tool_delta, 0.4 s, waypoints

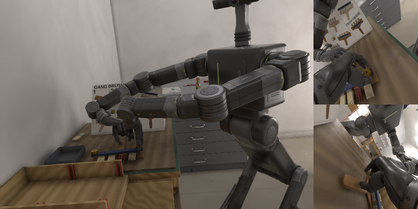R -197 428 1016, 24 88 -41, 94 -32 -14, 19, tips 14 23 124, 15 71 125, 6 43 74, -10 40 66, -21 39 60. L -116 409 916, 0 100 0, 5 0 -100, 33, tips 16 -23 125, 24 -70 126, 7 -71 126, -10 -41 66, -22 -39 59. Base. Camera 473, -3 25 97, 100 10 0

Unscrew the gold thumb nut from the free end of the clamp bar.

R503499504500501501511t505489502i500500500m500499500r499500500l500500500 L500501500499500500496t499497500i500503500m500503500r500500499l500501501
